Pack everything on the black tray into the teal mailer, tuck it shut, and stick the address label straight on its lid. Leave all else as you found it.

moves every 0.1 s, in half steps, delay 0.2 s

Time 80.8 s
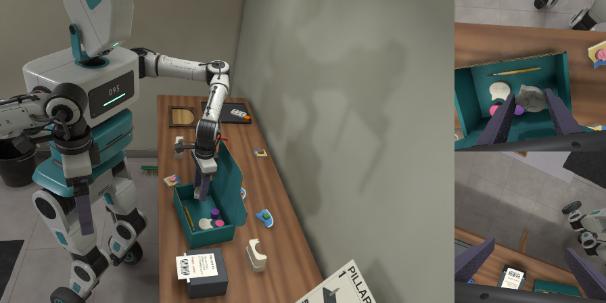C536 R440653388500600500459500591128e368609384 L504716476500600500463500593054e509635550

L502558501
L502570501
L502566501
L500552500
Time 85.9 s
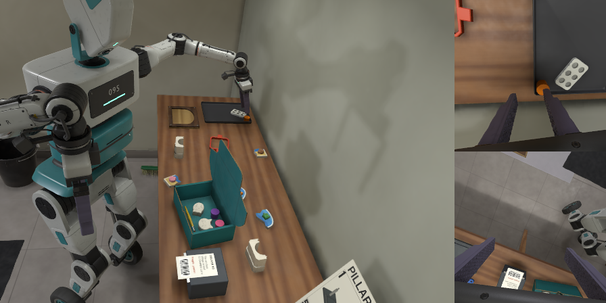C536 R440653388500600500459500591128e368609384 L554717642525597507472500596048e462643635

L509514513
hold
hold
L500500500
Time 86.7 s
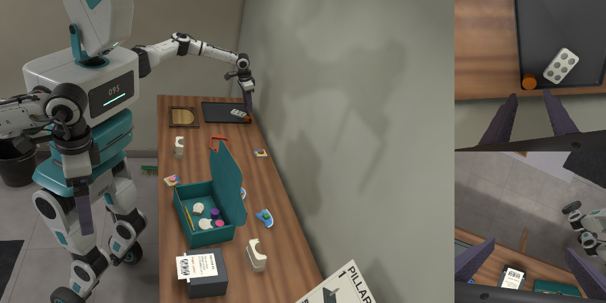C536 R440653388500600500459500591128e368609384 L556720646527596508472500596048e465642634

L500534500
L500532500
L500530500
L500528500
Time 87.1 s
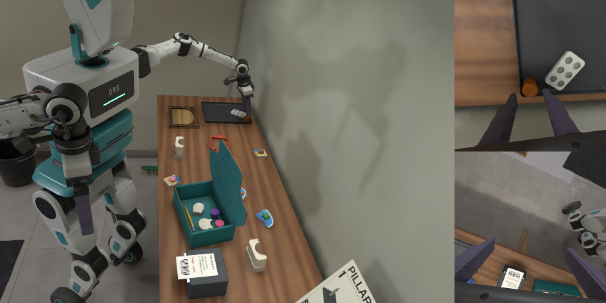C536 R440653388500600500459500591128e368609384 L556727646526596508472500596048e466642633

L500524500
L499514502
L500504500
hold
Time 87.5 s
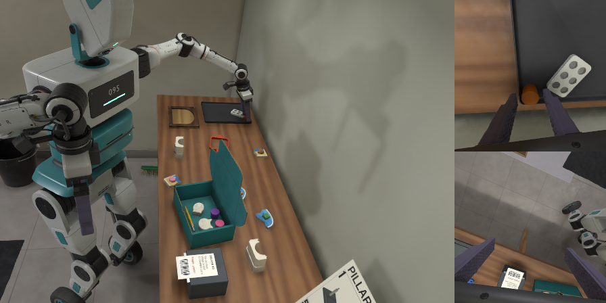C536 R440653388500600500459500591128e368609384 L556733646526596508472500596048e468642632

L500500500500500500496
hold
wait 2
L500500500500500500496
hold
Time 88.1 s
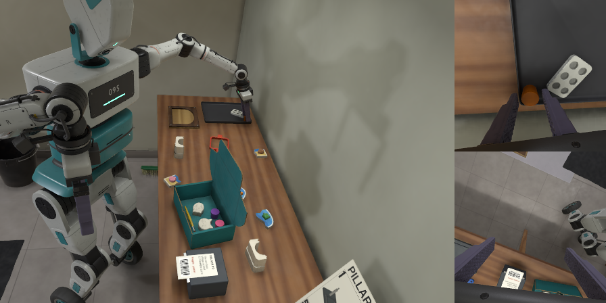C536 R440653388500600500459500591128e368609384 L556733646526596508472500596044e469642632

L500500500500500500496
hold
L500500500500500500496
hold
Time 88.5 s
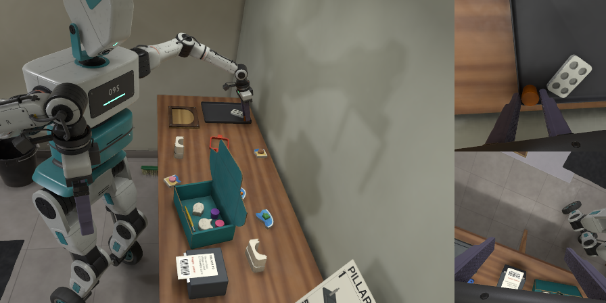C536 R440653388500600500459500591128e368609384 L556733646526596508472500596036e469642632

L500500500500500500496
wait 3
L500478500500500500496
L501454498
L498428495
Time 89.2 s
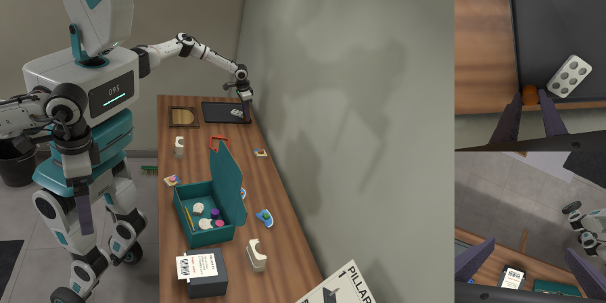C536 R440653388500600500459500591128e368609384 L556733646526596508472500596030e469642632

L493414486
L480424459e467512513
L467448431e464516514
L459474414500498500500e465512512
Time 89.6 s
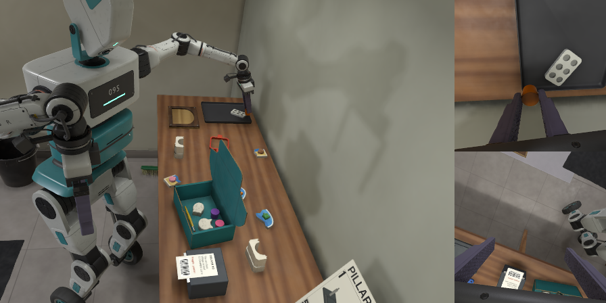C536 R440653388500600500459500591128e368609384 L555717644527596508472500596030e461643635

L454492405e472510509
L453502402499498502500e480506506
L454502401e488504503
L453504400e492500503
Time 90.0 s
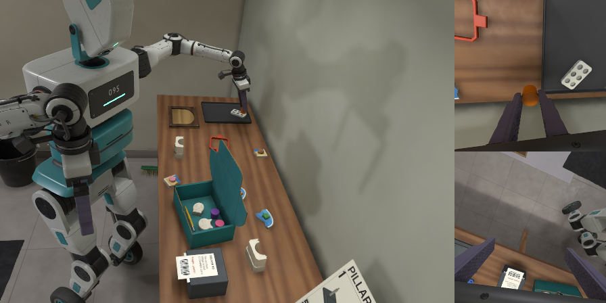C536 R439653388500600500459500591128e368610384 L547711628527596509471499596030e455645637

L453502400
L453502402499498502500
L453500402
L453502402
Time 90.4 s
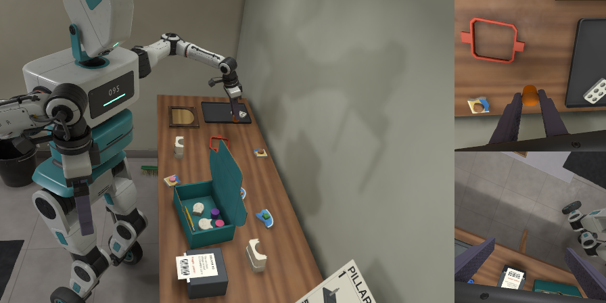C536 R439653388500600500459500591128e368610384 L536712604527596509470499595030e455644638

L453502402497498501500
L453500402
L454500405
L455502403
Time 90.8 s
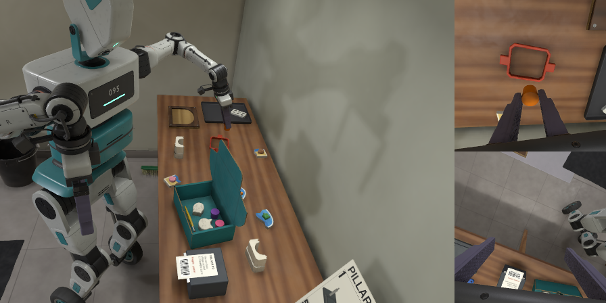C536 R440653388500600500459500591128e368610384 L525712583527596509468500595030e463642635

L453502402499498502500
Re498500499 L453500402e587474444
L455500403e589470434
L455498403e589468416
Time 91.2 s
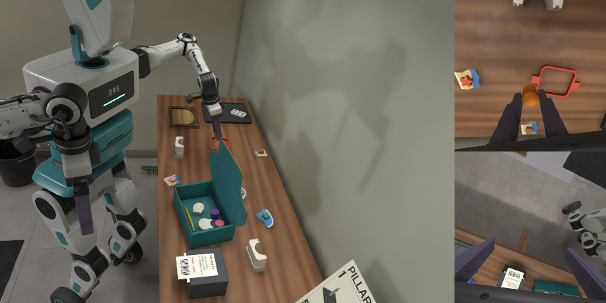C536 R440653388500600500459500591128e368610384 L516712564526596510468499595030e475640629

L453502404499498502500
L457500404
L459500401497498501500
L469500399497498501500
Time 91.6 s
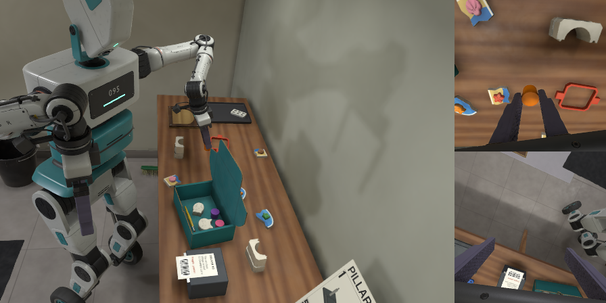C536 R440654388500600500459500591128e368610384 L506712543526596510467499594030e494633610

L481500396
L495500394e532492382
L512500395498498499500
L530500399
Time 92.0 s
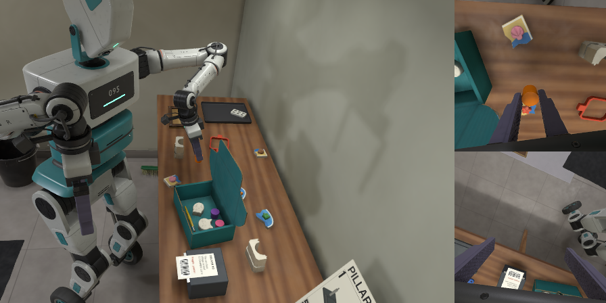C536 R440653388500600500459500591128e368610384 L499712521526596510466499594030e507631583

L544502403
L553500412498500499500
L555500422498498499500
L546498440e496496458
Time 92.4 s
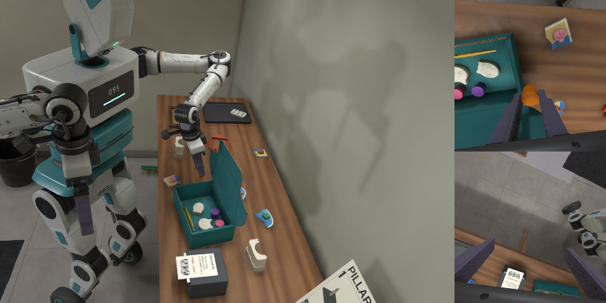C536 R440653388500600500459500591128e368609384 L506712497525596511464499593030e510632558

L534498461e496496471
L518498482
L506500496
hold
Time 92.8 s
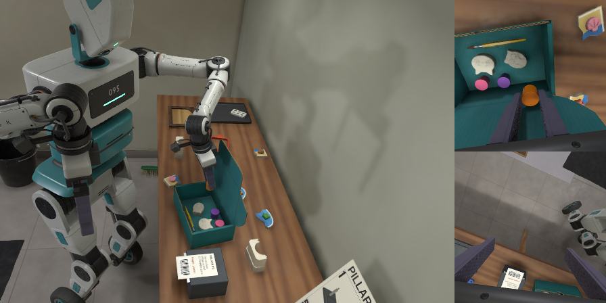C536 R439653388500600500459500591128e368610384 L514712485525596511463499593030e509632550

L502500501
L502502501
L500518500
L500538500
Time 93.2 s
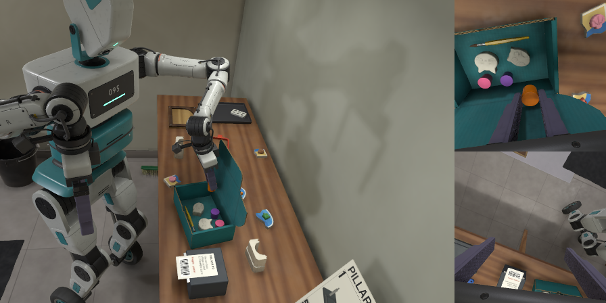C536 R440653388500600500459500591128e368610384 L514712485526596510464500593030e509632551

L500558500
L500570500
L499566502
L499552502e499520493
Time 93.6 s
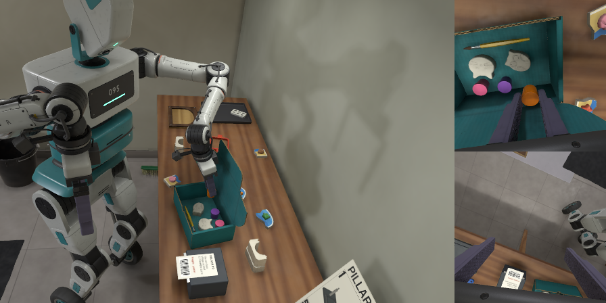C536 R440653388500600500459500591128e368610384 L514722485525596511464499593030e509636550

L500538500e499514497
L500528500500500500512e499512497
L500516500e499506497
Le499504497
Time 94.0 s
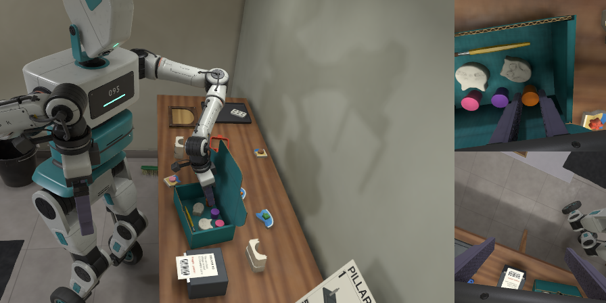C536 R440653388500600500459500591128e368610384 L514732485525596510464500593030e509642548

hold
hold
hold
hold
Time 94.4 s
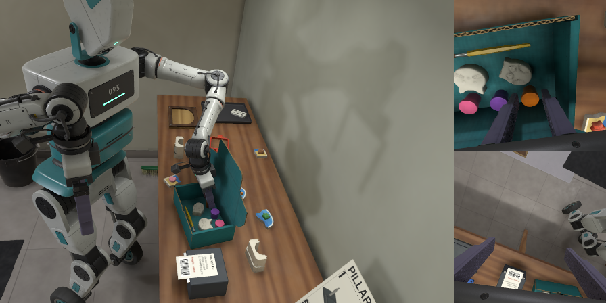C536 R440653388500600500459500591128e368609384 L514734485525596511463499593042e509643548

hold
L500478500
L500452500500500500521
L496426503
L490414511500502500500
L467440537500506500500e503458539
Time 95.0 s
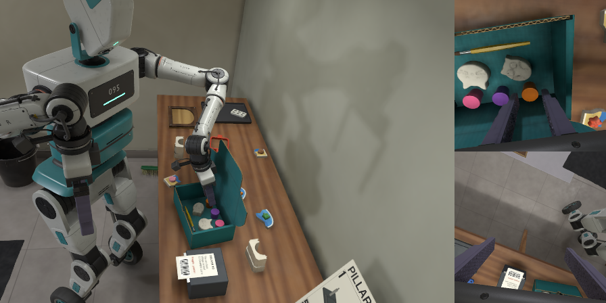C536 R440653388500600500459500591128e368609384 L514727485526596510464500593042e509638550

L444478566501510498500
L439498586501514498500
L451500594501514498500
L471500602501514498500
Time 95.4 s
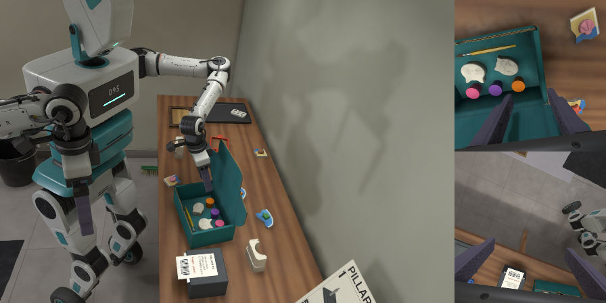C536 R440653388500600500459500591128e368610384 L506716495527596508469501595063e510633561

L491502607501514498500e484492612
L507502610501514498500
L520500607503512499500
L525502605503512499500
